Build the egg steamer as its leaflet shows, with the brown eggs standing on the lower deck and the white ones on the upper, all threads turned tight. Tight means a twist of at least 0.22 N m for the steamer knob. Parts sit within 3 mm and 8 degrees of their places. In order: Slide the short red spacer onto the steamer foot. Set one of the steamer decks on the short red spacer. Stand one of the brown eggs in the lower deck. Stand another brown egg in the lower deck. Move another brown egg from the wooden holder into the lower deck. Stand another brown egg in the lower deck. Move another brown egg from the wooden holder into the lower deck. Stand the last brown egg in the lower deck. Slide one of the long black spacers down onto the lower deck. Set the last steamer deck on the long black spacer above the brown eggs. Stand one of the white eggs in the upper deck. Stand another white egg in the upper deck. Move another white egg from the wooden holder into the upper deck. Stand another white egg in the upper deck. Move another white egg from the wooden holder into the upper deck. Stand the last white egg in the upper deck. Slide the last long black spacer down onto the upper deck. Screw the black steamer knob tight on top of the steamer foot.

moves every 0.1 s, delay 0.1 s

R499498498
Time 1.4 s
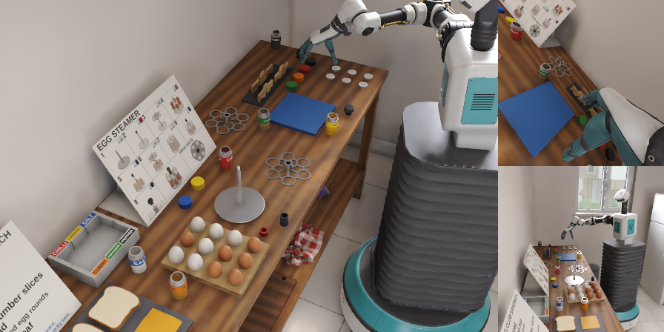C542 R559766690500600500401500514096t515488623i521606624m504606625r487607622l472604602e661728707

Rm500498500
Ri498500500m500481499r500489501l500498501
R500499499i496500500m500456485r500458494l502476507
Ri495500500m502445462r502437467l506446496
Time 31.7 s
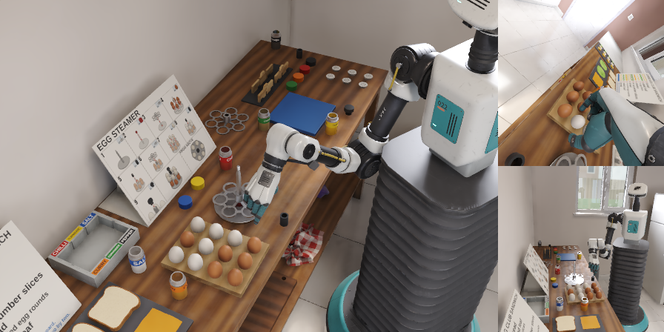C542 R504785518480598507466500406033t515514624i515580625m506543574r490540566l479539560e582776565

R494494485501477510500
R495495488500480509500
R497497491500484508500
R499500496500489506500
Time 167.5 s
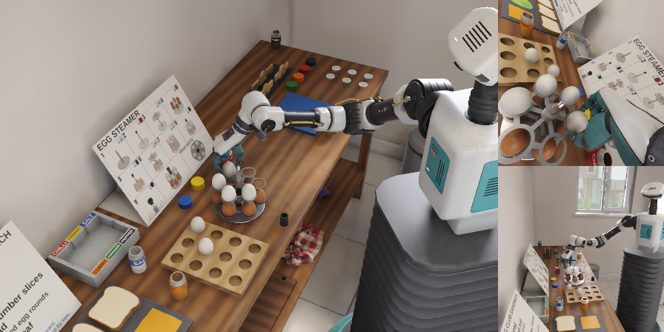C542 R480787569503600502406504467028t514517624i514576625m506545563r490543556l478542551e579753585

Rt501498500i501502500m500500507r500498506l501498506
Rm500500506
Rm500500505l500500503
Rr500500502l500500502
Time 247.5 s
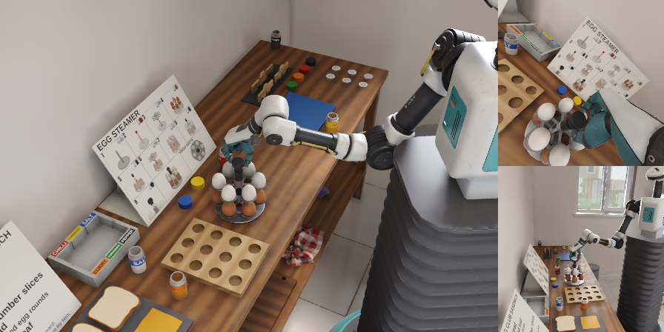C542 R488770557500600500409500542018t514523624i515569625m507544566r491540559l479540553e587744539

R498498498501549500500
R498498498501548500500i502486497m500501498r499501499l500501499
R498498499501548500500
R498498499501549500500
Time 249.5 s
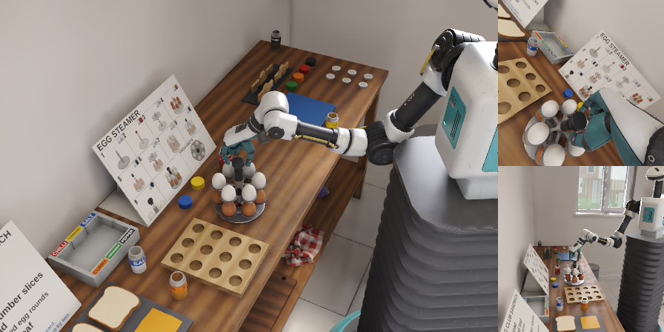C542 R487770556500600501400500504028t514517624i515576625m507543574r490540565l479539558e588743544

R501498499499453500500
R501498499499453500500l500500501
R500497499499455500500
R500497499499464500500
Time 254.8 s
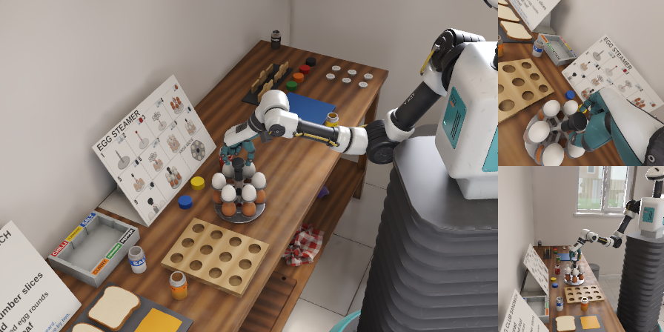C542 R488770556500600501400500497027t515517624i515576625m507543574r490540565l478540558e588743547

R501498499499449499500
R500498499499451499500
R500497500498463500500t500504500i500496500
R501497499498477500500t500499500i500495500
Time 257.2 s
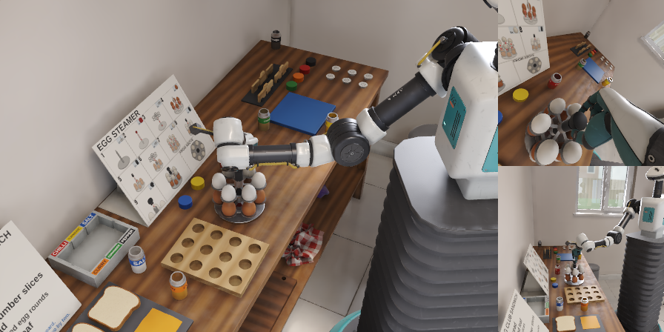C542 R488770556500600501534499594019t514523624i515570625m507545563r490543556l478541551e559725524

R501498499499469500500t500497500i501503500
R501499499500456500500t500495500i501504500
R502499498501451500500
R502498499500449500500m500500503r500499502l500499501
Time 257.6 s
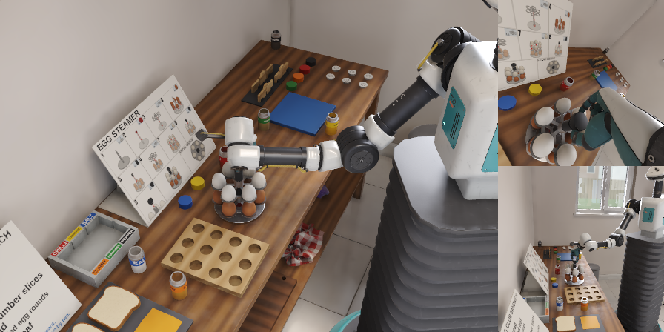C542 R487770556500600500493500600024t514520624i516573625m507544563r490541556l478541551e569733524

R501498499500449500500t501499500i500501500m500499506r500500504l501497503
R501498500500450501500m500500506r500499504l500498505
R501499499500449501500m499500506r500500506
R501499499500449500500m499500505l500500502
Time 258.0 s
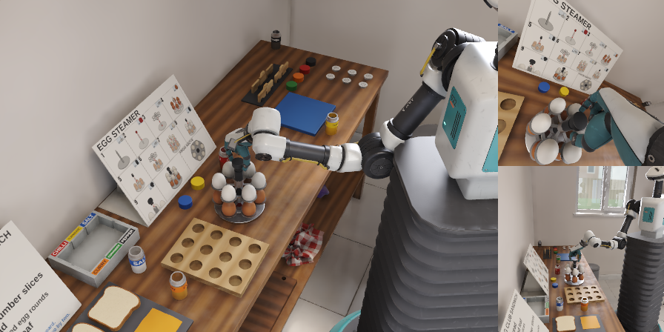C542 R488770556500600500426500567027t514517624i516575625m507543568r490541560l479539554e583742530

R501498499500449500500i500501500m500500504r500500504l501500502
R500498499499449500500
R501499499499449500500r500500502l501500502
R501498499499450500500m500500501l500500502
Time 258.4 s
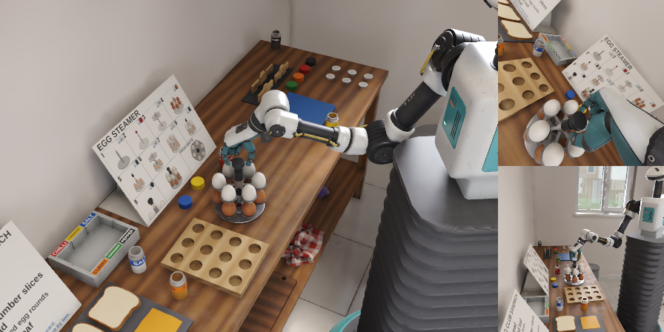C542 R488770556500600501401500488028t514517624i516576625m506544573r490540565l479539558e587741552

R501498500499449499500
R500498500498451499500
R500497499498462500500
R501497499499476500500
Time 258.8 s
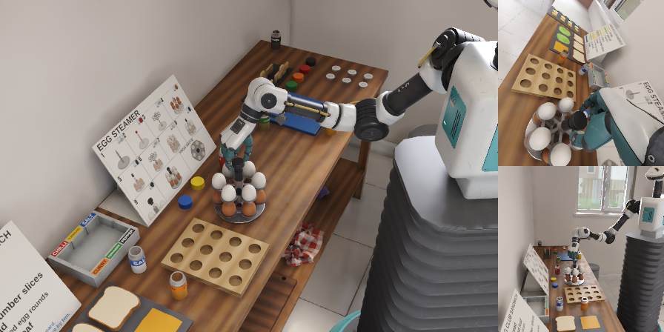C542 R488770556500600501429500429028t514517624i516576625m506544574r490540566l479539559e580735561

R502497499499488499500
hold
R501498500
R501499500
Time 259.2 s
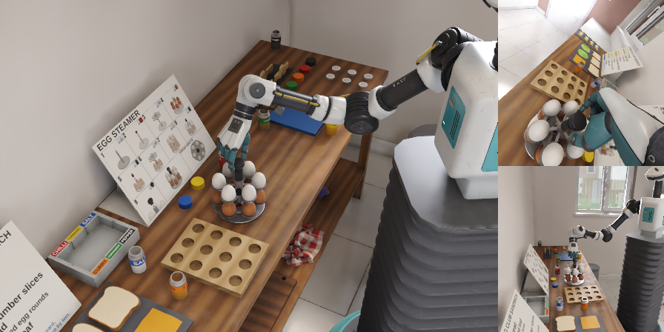C542 R488770556500600500447499415028t514517624i516576625m506544574r490540566l479539559e575731562

Rt501505500i500495500
hold
hold
Rt500503500i499496500
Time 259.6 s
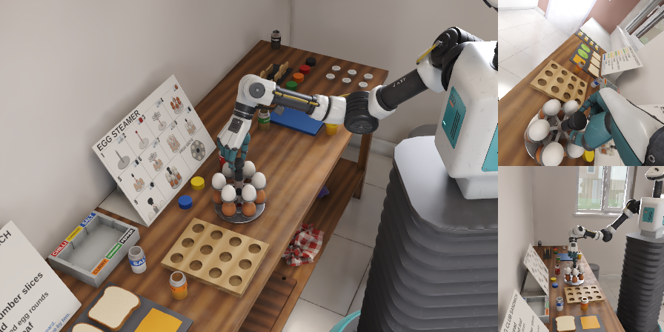C542 R488770556500600499447499415023t515520624i516573625m506544574r490540566l479539559e575731562

Rt500499500i499500500
Rt500505500i500494499m500500499r500500499
Rt501512498i502487497m500500497r500500497l501501498
Rt501516497i502483496
Rm500500497r500500497l501500497
Rt501517496i502483496m500500497r500500497l500500498
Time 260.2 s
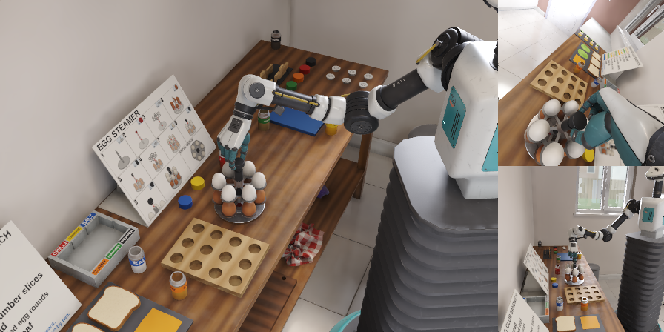C542 R488770556500600499447499415019t515523624i515570625m507544571r490540563l479540557e575731562

R501499499501501500500m500500497r500500497l500500498
R501499499500508500500m500500497r500500497l500500498
R501498499500517500500m500500497r500500497l501501498
R501499500501531500500
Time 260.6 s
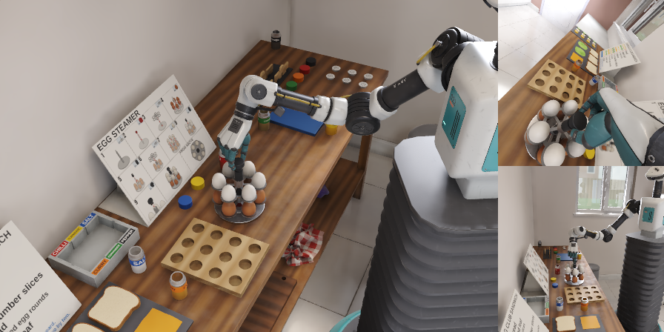C542 R488770556500600499440500420019t514523624i515570625m507544568r490540560l479540555e576732562

R501499499501544500500m500500497r500501497l500501498
R501499499500549501500
R501499499500551501500
R501499499501551500500t503517496m500501498r499501499l500501499
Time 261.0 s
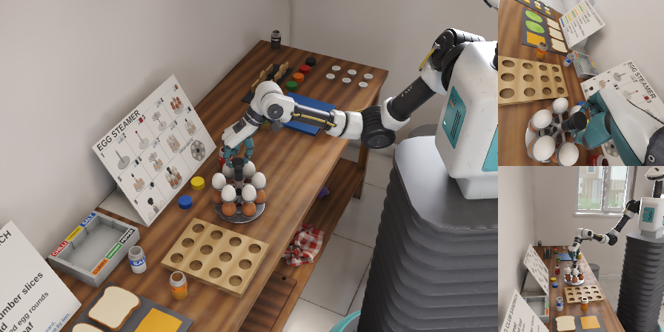C542 R488770556500600499402500482019t514523624i515570625m507544564r490541557l479541552e588741552

R501499499501550500500
R501499499501551500500
R501499499501551499500r500502499l500500499
R501499499501551499500
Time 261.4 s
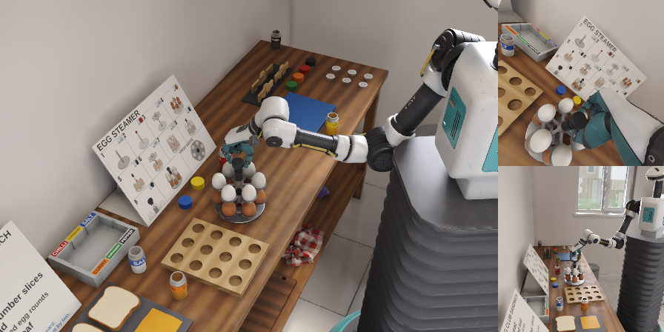C542 R488770556500600499416500554019t515523624i515570625m507545563r490542556l478542551e585743534

R500499499501550499500
R500499499501550499500
R500499499501551500500
R500499499501550500500
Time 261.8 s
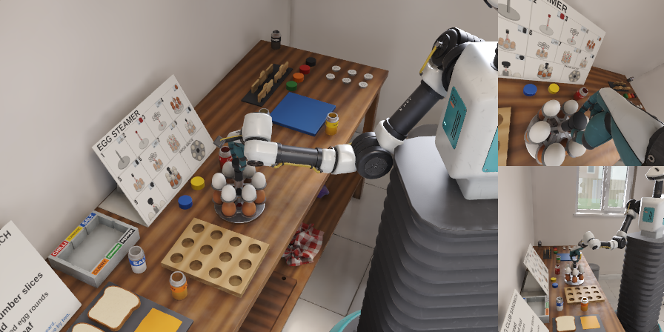C542 R488770556500600500467500594019t514523624i515569625m507545563r490543556l478542551e577739526

R501499499500549499500
R501499499500538499500
R501498499500523499500t503513497i501488497
R501498499500504499500t501504499i500496499
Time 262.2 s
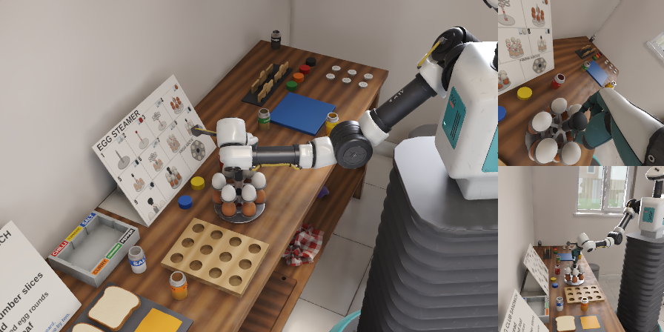C542 R488770556500600500528500596019t513523624i515570625m507545563r490543556l478542551e562727524

R501499499500487500500t500499500i500501500
R501499499500469500500t500497500i501503500
R501499499500456500500t500495500i501505500
R501498499500451500500
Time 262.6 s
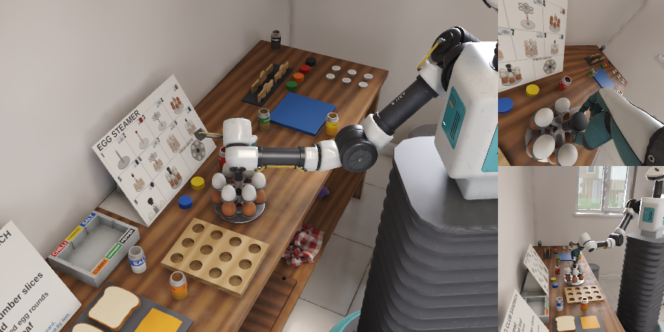C542 R488771556500600500499500600023t514520624i515572625m507545563r490543556l478542551e566731524

R501498499500449500500t500498500m500500502r500499501l500499501
R501498499500449500500t501500500m500499506r500499502
R501498500500449501500t501500500r500498506l500499504
R501498499500449501500m500500506r500499504l501498505
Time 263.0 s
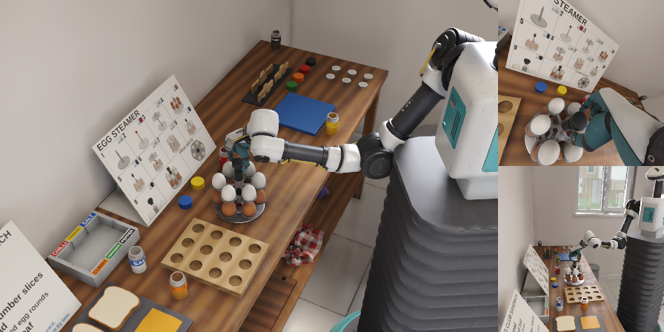C542 R488770556501600500431500572027t514518624i515576625m507544567r490542557l478541552e580741528

R501499499500449501500m500500506r500498506l501499506
R501499499499448500500r500499505l501500503
R501498499499449500500l500500503
R500498499499449500500r500500502
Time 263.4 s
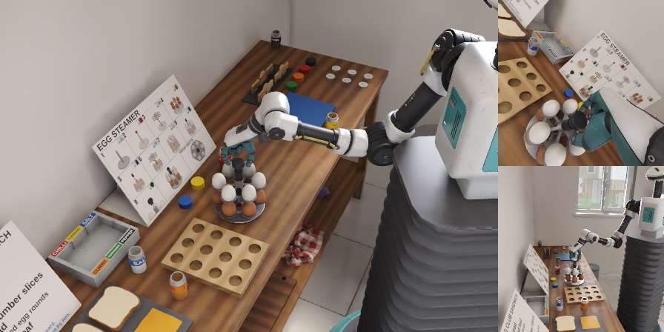C542 R488770556500600501400500503027t515518624i515576625m507544573r490540564l479539558e588743543

R500498499499449500500t501505500i500496500m500500501r500500501
R501498500499449499500l501500501
R501497500499451500500t500504500i500495500
R500497499498462500500t500503500i500495500
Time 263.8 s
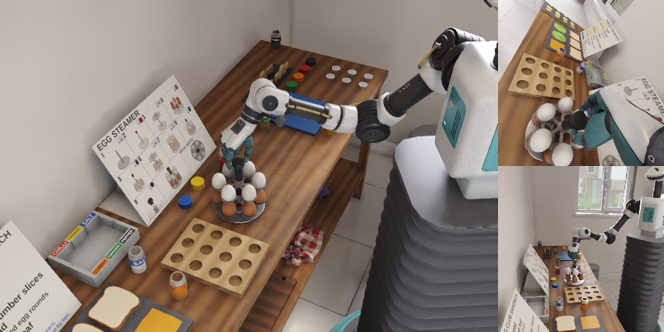C542 R488771556500600502425501434022t515522624i515573625m507544574r490540566l479539559e583737560

R501497499498477499500t500499500i500501500
R501497499499496499500t500505499i500495499m500500499l500500499
R501498499500513500500t500512498i501489498m500500497r500500497l500500497
R502499499500531500500t501517496i502483496
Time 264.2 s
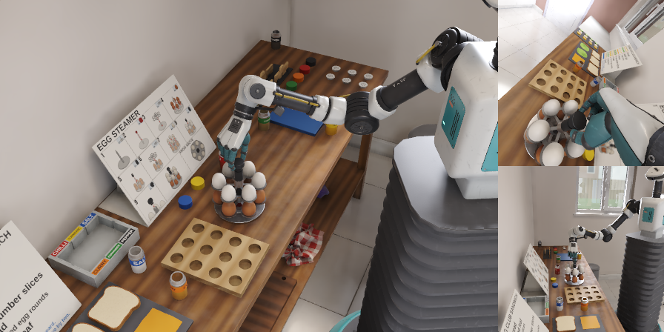C542 R487770556500600500443500418020t515522624i515571625m507544574r490540566l479539559e576731562

R502499499500545500500m500500497r500500497l501500497
R501499499500550500500t503517496i502483495m500500497r500500497l501501498
R501499499500551500500m500500497l501501498
R501499499501551500500i502483496m500500497r500500497l500500498
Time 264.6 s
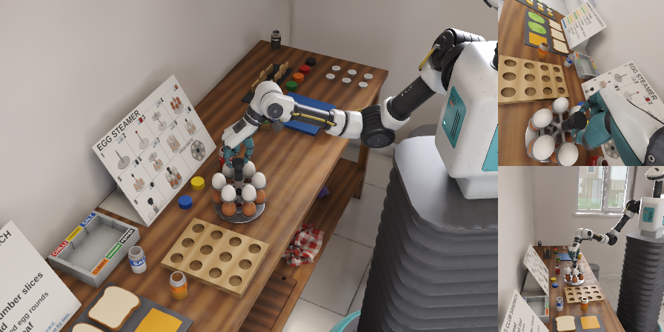C542 R488770556500600499405500469018t514523624i515570625m507544570r490540562l479540556e586739557

R501499499501552500500m500500497r500500497l500500498
R501499498501552500500
R501499498501551499500m500500497r500501497l500501498
R500499499501551499500
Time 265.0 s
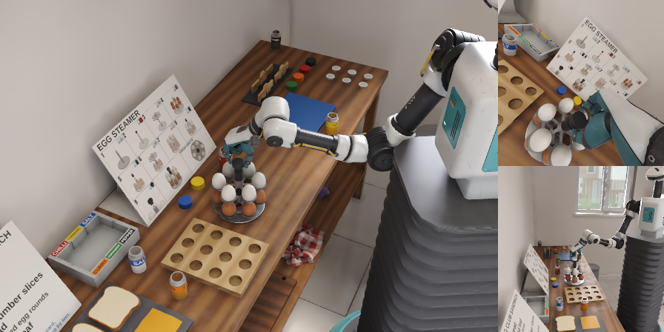C542 R488770556500600499415500553018t515523624i515570625m507544566r490540558l479540553e586743534

R500499499501551499500
R500499498501552499500m500501498r499501499l500501499
R500499498501551499500
R500499499500551500500
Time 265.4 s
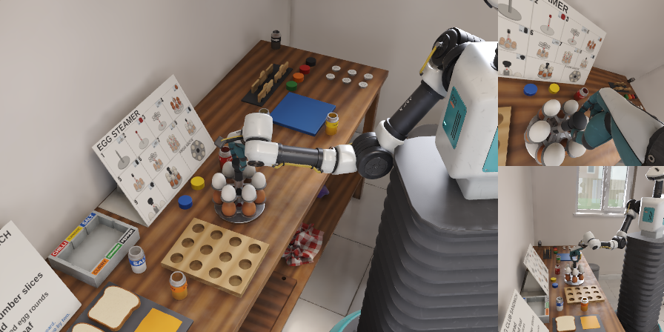C542 R488770556500600500466500594019t514523624i515570625m507544563r490541557l478541551e577739526

R500499499500550500500t504517496r500502499
R500498499501538499500
R500498499501523499500t504513497i502488497r500501500
R500498499500505499500t501504499i500496499r500499500
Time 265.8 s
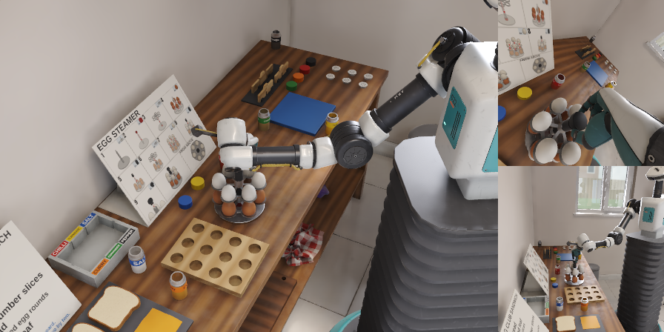C542 R488771556500600501527499596019t514523624i515570625m507545563r490543556l478542551e562727524

R500498499499487499500t500499500i500501500
R500499499499469500500t500497500i500503500r500499500
R501499499500456500500t500495500i501504500
R502498499500450500500
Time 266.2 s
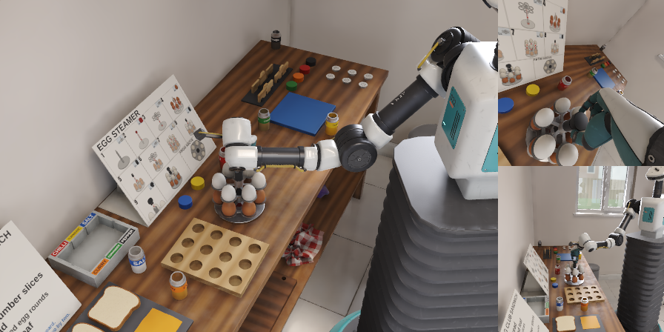C542 R487771556500600500499500600023t514521624i515572625m507545563r490542556l478542551e565730524

R502497499500449501500t500498500i500503500m500499503r500499502l500499501
R502498499500449501500t501499500m500499506r500499506l501497503
R501499500500450500500l501498505
R500499499500449500500m500500506l500499503
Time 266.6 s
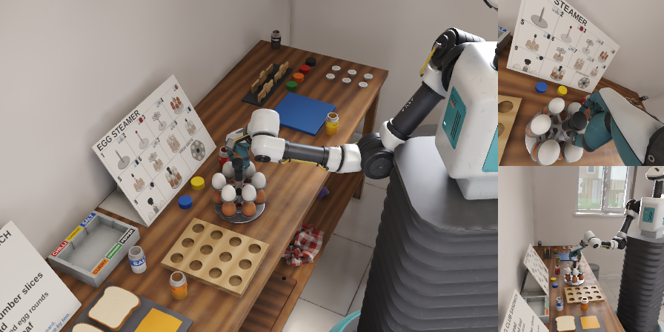C542 R488770556500600500430500572027t514518624i515576625m507544567r490540560l479539553e581741528

R501499499500449501500m499500506r500500502l500500502
R501498499499449501500r500500502l500500502
R501498499499449500500r500500502
R501499499499449500500m500500501r500500502
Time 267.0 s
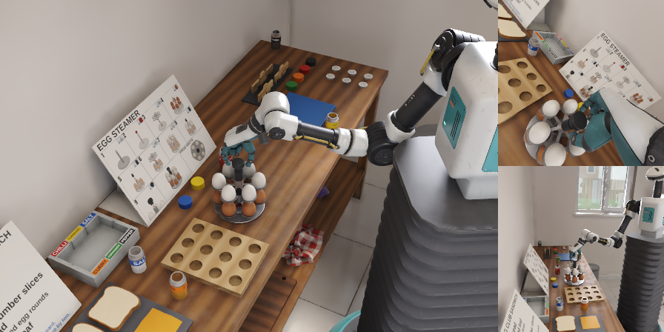C542 R488770556500600501400500504027t515518624i515576625m506544574r490541563l478539557e588743544

R500498499499449500500r500500502l500500502
R500498500499450499500
R500498500499451500500
R501497499498463500500l501500501
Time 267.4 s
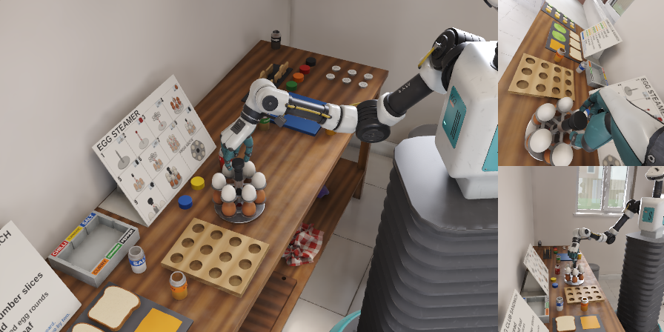C542 R488771556500600501425501434027t515518624i515576625m506543574r490541566l478539559e583737560

R501497499498475500500
R501497499499488499500
hold
R502498499500500500500
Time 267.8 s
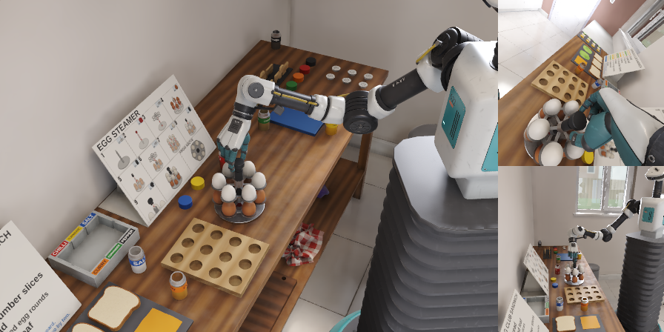C542 R488770556500600500450499414027t515518624i515576625m506543574r490541566l479539560e575731562

hold
R501498499500500500500
Rt500504501i500495500
R500499499
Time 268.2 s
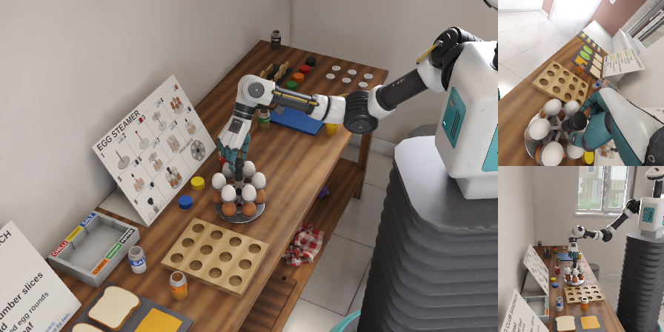C542 R488770556499600499450499414027t515518624i515576625m506543574r490541566l479539560e575731562

Rt500504500i500495500
Rt500505500i500495500
Rt500502500i500495500
Rt500503499i500497499
Rt501510498i501491498m500500498r500500498l500500498
Rt502516496i502485496m500500497r500500497
Rt501517496i502483496m500500497l501500497
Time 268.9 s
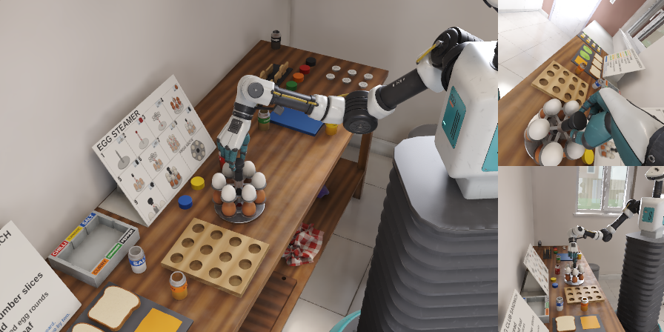C542 R488771556500600499450499414020t515522624i515571625m506543574r490541565l479539559e574731562

Rt501518496i502483496m500500497r500500497
R501497499500501500500m500500497r500500497l501501497
R501497499500508500500m500500497
R501498499501517500500m500500497r500500497l500500498
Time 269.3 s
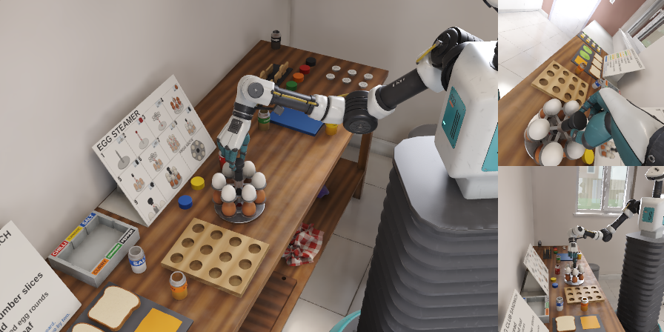C542 R488771556500600499449499414019t515523624i515570625m506544569r490541562l479539556e574731562

R501498499501531500500m500500497l500500498
R501498499500543500500
R501498499500549500500m500500497r500501498l500501498
R501498499501551500500
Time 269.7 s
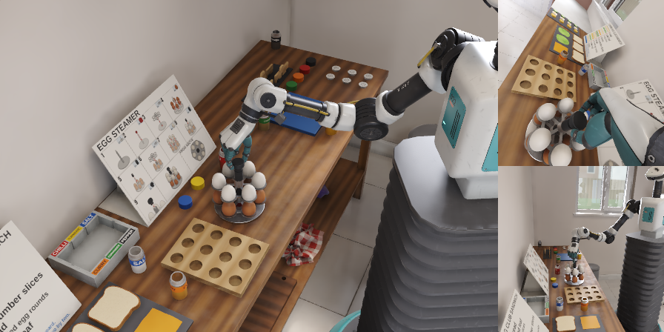C542 R488771556500600500418500443019t514523624i515570625m506544566r490540559l479540553e583737560

R501498499501550500500
R501499499501550500500t503517496i502483495m500501499r499501498l500501499
R501498499501550500500
R500498498501551499500
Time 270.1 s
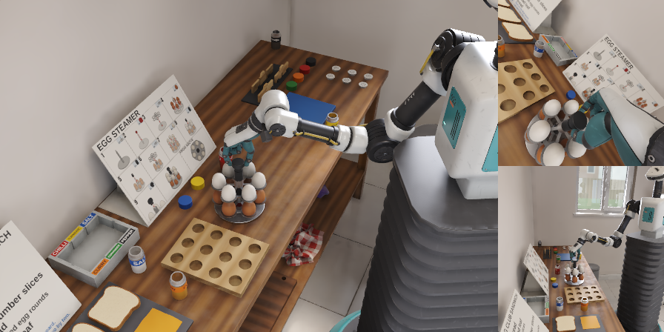C542 R488771556500600499401500515019t514523624i515570625m506544564r490541557l479541552e588744544

R500499498501551499500
R500498498501550499500
R500498498501550499500
R500498498501550499500
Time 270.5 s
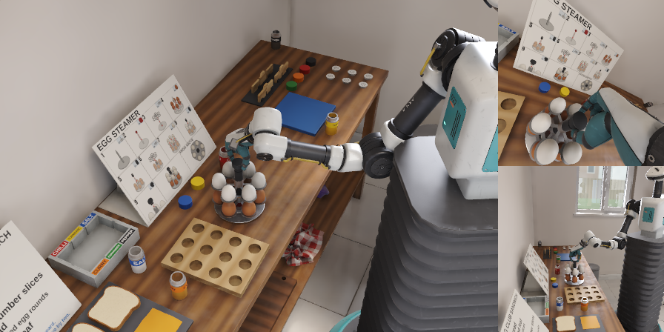C542 R488771556500600500439500579019t514523624i515569625m506545563r490542556l478541551e581741528

R500498498500551499500
R500498499500548500500
R501498499501538499500
R501497499500523499500t504513497i502488497r500501500
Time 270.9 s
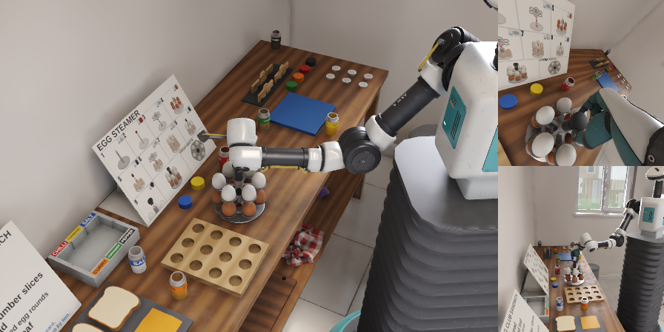C542 R488771556499600500516500599019t513523624i515569625m506545563r490542556l478541551e563728524

R501497499500504499500t501505499i500496499
R500498499500487499500t500499500i500501500r500499500
R500498499499469499500t500497500i500503500r500499500
R501498499499456500500t500495500i501504500
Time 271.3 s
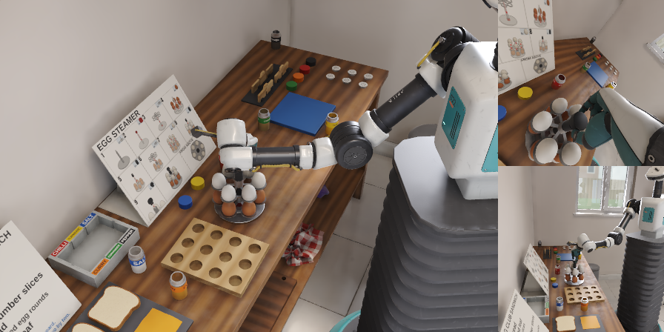C542 R488771556500600501519499598021t513522624i514571625m506545563r490542556l478541551e563728523

R503499499500450500500t501495500i500505500m500499505r500500503l500500503
R502499499500449500500t502497500i500503500m500500506r500499504l500499503
R501499499500449500500m500500506r500499507l501498506
R501499499500449501500t501500500m500500506
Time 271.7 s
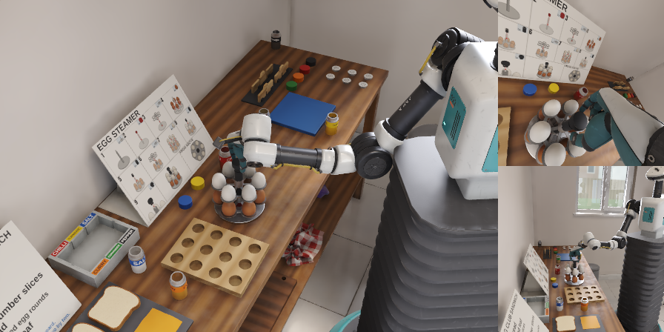C542 R488771556501600500450500587028t514517624i515576625m506544567r490541559l478541553e578739526

R501499499500449501500m500499505r500500504l500500503
R501499499500450500500t500501500r500500502l500500502
R501499499499450500500r500500502l500500502
R501499499499449500500
